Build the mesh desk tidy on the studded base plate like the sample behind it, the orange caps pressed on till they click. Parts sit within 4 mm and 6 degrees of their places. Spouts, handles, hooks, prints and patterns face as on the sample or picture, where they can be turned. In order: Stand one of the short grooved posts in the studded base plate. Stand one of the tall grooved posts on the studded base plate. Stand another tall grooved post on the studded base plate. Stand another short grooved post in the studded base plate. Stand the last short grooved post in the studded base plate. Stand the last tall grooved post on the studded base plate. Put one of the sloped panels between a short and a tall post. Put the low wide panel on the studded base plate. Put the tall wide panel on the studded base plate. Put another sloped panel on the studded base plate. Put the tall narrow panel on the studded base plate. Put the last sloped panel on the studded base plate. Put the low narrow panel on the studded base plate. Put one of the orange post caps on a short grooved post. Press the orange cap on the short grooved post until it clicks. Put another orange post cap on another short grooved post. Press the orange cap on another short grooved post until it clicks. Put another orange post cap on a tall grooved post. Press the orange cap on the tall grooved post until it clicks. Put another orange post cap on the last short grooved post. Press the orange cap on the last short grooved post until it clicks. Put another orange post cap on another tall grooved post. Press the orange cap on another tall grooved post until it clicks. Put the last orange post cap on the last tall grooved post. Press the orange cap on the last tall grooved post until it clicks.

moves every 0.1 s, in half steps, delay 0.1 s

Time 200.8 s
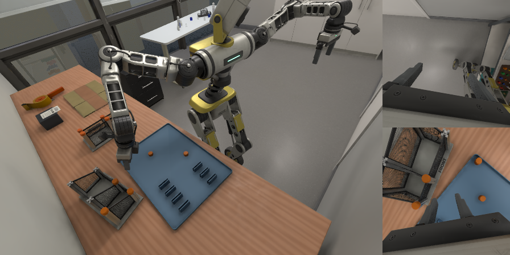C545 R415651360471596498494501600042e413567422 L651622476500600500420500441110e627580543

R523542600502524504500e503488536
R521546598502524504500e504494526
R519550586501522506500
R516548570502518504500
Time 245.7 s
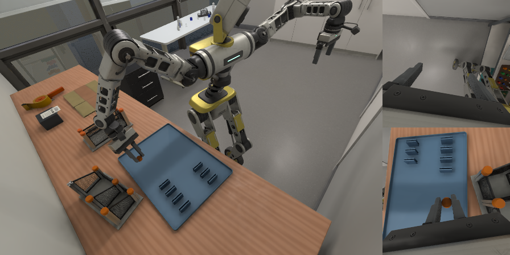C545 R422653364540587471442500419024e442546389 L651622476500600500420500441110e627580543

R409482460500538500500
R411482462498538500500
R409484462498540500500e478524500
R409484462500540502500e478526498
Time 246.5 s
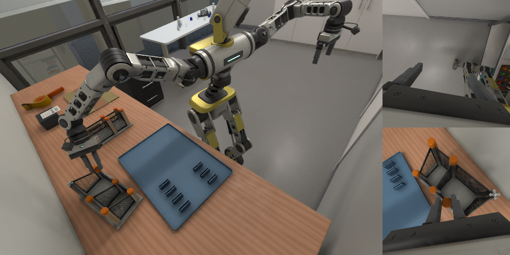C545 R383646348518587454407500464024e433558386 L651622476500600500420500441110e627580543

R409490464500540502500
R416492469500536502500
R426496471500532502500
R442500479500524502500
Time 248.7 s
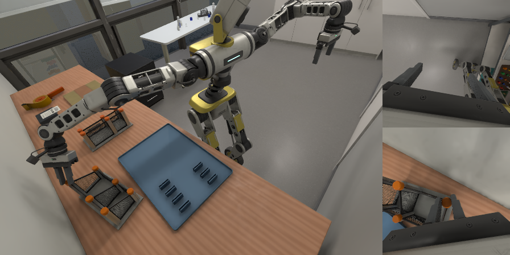C545 R356649338498587450400500503024e423581386 L651622476500600500420500441110e627580543

R500502500
R500500500500500500514
hold
hold
R500498500
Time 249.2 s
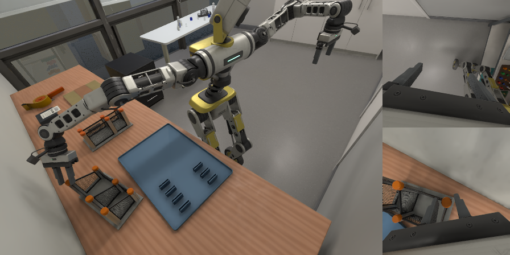C545 R356649338498587450400500503038e423581386 L651622476500600500420500441110e627580543

R500496500
R500486500
R500478500
R500478502
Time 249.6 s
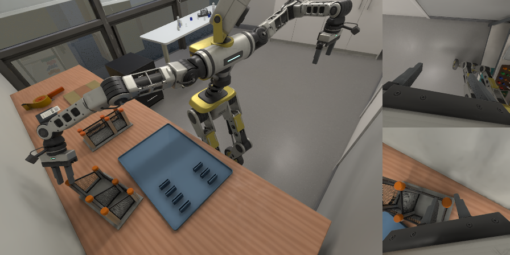C545 R356647338498586450400500503038e424580386 L651622476500600500420500441110e627580543

R500486504
hold
R500500500
R500502498500500500462
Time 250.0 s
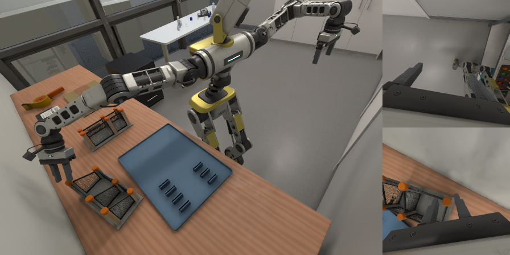C545 R356645339498587450400500503038e424578386 L651622476500600500420500441110e627580543

hold
R500500500
hold
hold
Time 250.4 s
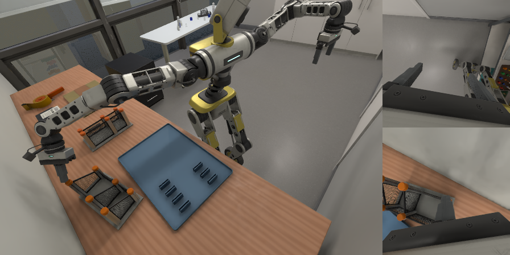C545 R356645338498587450400500503000e424578386 L651622476500600500420500441110e627580543

R500506500
R500510500
R500512500
R500510500
hold
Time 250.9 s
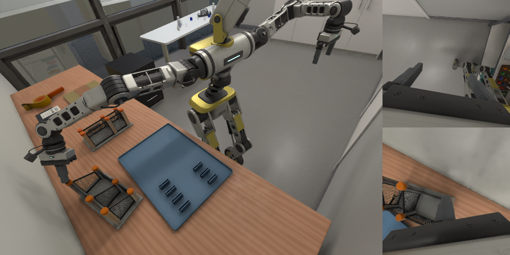C545 R356647338498587450400500503000e424579386 L651622476500600500420500441110e627580543

hold
hold
R500516498
R501526494
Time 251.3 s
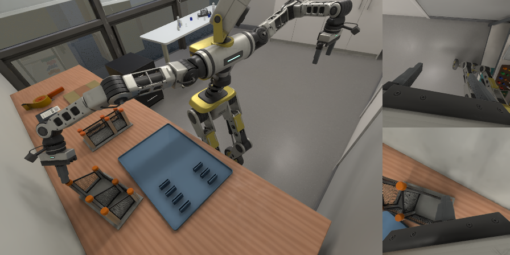C545 R356647338498586450400499503000e424579386 L651622476500600500420500441110e627580543

R500530496
R498534496
hold
R498530496
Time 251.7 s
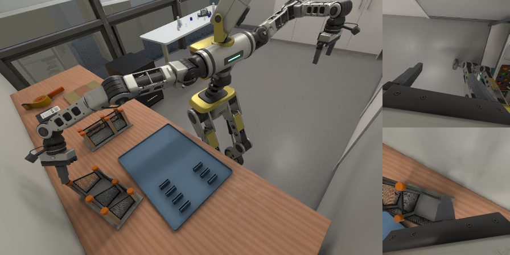C545 R356647338498586449400498502000e424580386 L651623477500600500420500441110e627580543

R500518500
R500506504
R500502502
R500502502
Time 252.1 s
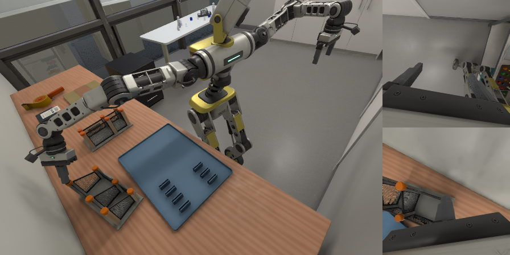C545 R356647338498586450400499503000e424580386 L651622476500600500420500441110e627580543

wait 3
R500498500
R500490500500500500540
R500476500500500500540
R500460500500500500533
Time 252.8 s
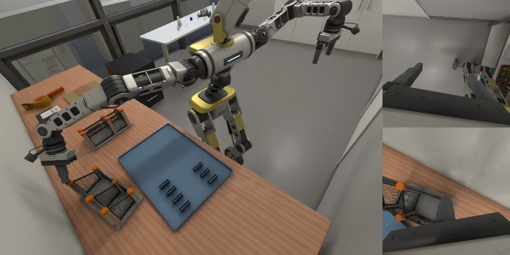C545 R356646338498587450400500503009e424579386 L651622476500600500420500441110e627580543

R500442500
R500432500
R500428498
R500432498
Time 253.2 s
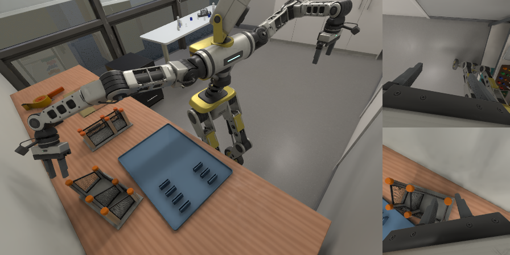C545 R356635339498587450400499503042e426574386 L651622476500600500420500441110e627580543

R500450500
R500470500
R500488500
hold
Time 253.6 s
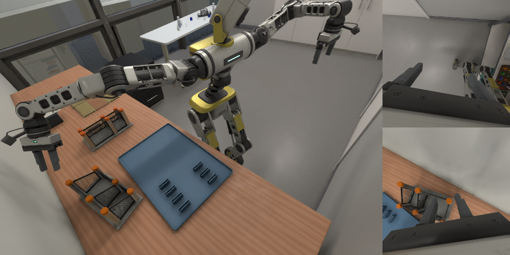C545 R356624338498587450400500503042e426570386 L651622476500600500420500441110e627580543

hold
hold
hold
hold
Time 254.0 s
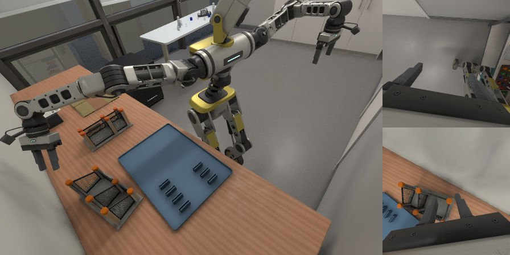C545 R356623338498587450400500503042e426570386 L651622476500600500420500441110e627580543

hold
hold
hold
hold
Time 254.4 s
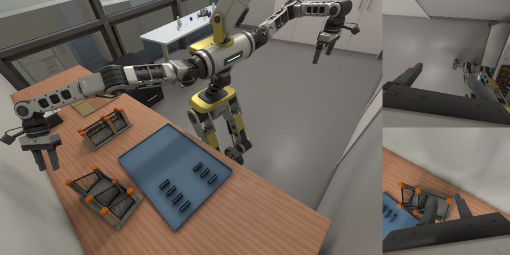C545 R356623338498586450400500503042e426570386 L651622476500600500420500441110e627580543

done
